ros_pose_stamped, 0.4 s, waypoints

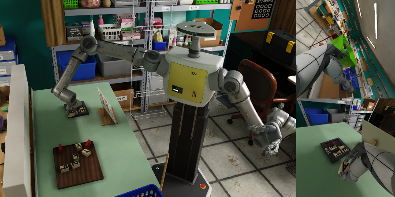R 329 -688 100, 7 -38 -92, -98 12 -12, 23, tips 14 22 134, 16 75 136, 7 48 68, -11 47 60. L 484 437 468, 74 -67 12, -67 -70 24, 104, tips 9 10 133, 25 -112 135, 6 -113 135, -11 -113 131. Base. Camera 1507 389 1199, -77 -35 -53, -44 90 6
right_pose: {position: {x: 0.3290, y: -0.6882, z: 0.1000}, orientation: {x: 0.640, y: -0.742, z: 0.171, w: 0.101}}
right_gripper: {position: 0.0233}
right_thumb: {thumb_x: 0.0139, thumb_y: 0.0224, thumb_z: 0.1342}
right_index: {index_x: 0.0161, index_y: 0.0754, index_z: 0.1355}
right_middle: {middle_x: 0.0071, middle_y: 0.0485, middle_z: 0.0677}
right_ring: {ring_x: -0.0108, ring_y: 0.0471, ring_z: 0.0600}
left_pose: {position: {x: 0.4840, y: 0.4372, z: 0.4681}, orientation: {x: 0.644, y: -0.161, z: 0.659, w: 0.353}}
left_gripper: {position: 0.1037}
left_thumb: {thumb_x: 0.0088, thumb_y: 0.0099, thumb_z: 0.1331}
left_index: {index_x: 0.0249, index_y: -0.1125, index_z: 0.1348}
left_middle: {middle_x: 0.0065, middle_y: -0.1125, middle_z: 0.1353}
left_ring: {ring_x: -0.0114, ring_y: -0.1133, ring_z: 0.1313}
base: {forward: 0.0000, left: 0.0000, turn_left: 0.000}

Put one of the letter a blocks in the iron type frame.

right_pose: {position: {x: 0.2246, y: -0.7772, z: 0.0835}, orientation: {x: 0.493, y: -0.845, z: 0.127, w: 0.165}}
right_gripper: {position: 0.0079}
right_thumb: {thumb_x: 0.0139, thumb_y: 0.0364, thumb_z: 0.1312}
right_index: {index_x: 0.0175, index_y: 0.0615, index_z: 0.1325}
right_middle: {middle_x: 0.0071, middle_y: 0.0483, middle_z: 0.0676}
right_ring: {ring_x: -0.0108, ring_y: 0.0472, ring_z: 0.0600}
left_pose: {position: {x: 0.4843, y: 0.4368, z: 0.4681}, orientation: {x: 0.644, y: -0.160, z: 0.660, w: 0.353}}
base: {forward: -0.0001, left: 0.0000, turn_left: 0.000}
